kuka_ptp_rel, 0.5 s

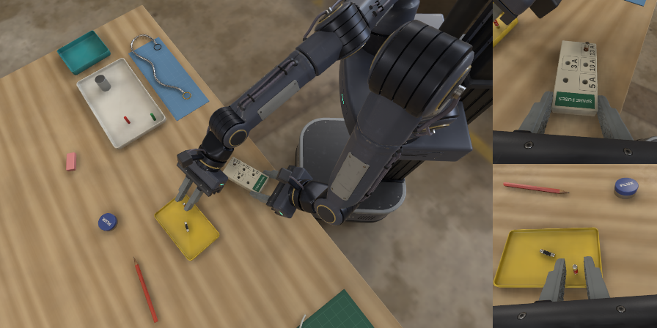R joints -57 96 -45 29 48 29 163, 585 404 37, 50 57 -65, 75 -66 0, 22. L joints 13 27 -43 127 90 54 22, 401 347 18, 68 -36 -64, -47 -88 0, 53. Torso joints 517. Camera 390 607 792, 6 -38 -92, -100 -6 -4

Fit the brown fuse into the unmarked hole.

R: PTP_REL {A1 0.01, A2 -13.49, A3 12.54, A4 15.12, A5 3.08, A6 0.07, A7 -23.45}
L: GRIP(39.7)
